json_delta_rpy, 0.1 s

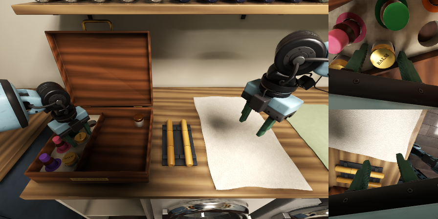R 421 -259 197, 0 0 -100, -90 -43 0, 50. L 486 333 46, 0 0 -100, 83 -55 0, 59. Base. Head 0 42. Camera 147 0 505, 74 0 -67, 0 -100 0

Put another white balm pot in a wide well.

{"left": {"position": {"x": 0.0, "y": -0.2, "z": 4.5}, "grip": 0.54}}
